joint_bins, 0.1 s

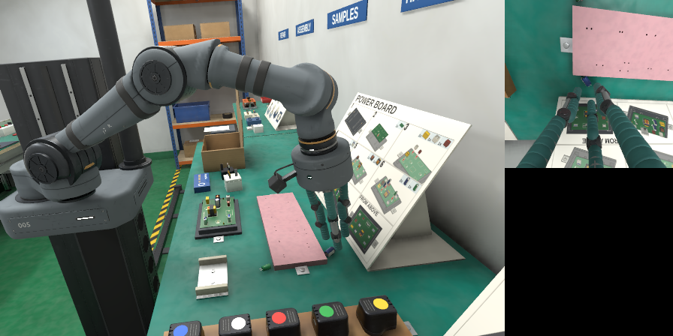R joints -44 -30 53 55 -13 73 -86, 283 634 41, -6 20 -98, -68 -72 -11, 30. Torso joints 665. Base. Camera 775 440 396, -93 7 -36, 10 99 -7

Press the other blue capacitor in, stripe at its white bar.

128 128 128 128 128 128 128 59 128 128 128 128
